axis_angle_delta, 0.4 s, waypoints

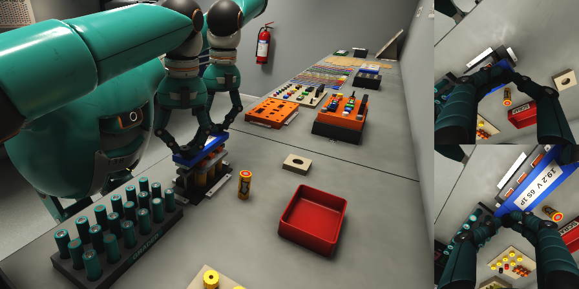R 392 -61 128, 0 0 -100, 71 70 0, 13, tips 0 -16 144, 12 14 146, -12 15 146. L 393 80 127, 0 0 -100, 59 81 0, 13, tips 0 16 145, 12 -14 145, -12 -15 146. Base. Camera 680 -427 383, -44 76 -47, 86 52 4

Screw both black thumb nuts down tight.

right position: 0.0 0.1 0.1; rotation: 0.00 0.01 -1.00 54.6; gripper: 0.0; thumb: 0.0 2.0 -1.0; index: 0.0 -1.5 -0.6; middle: 0.0 -1.6 -0.7
left position: 0.0 -0.1 0.1; rotation: 0.01 0.00 -1.00 54.8; gripper: 0.0; thumb: 0.0 -2.1 -1.0; index: 0.0 1.5 -0.6; middle: 0.0 1.7 -0.7
base: 0.0 0.0 0.0
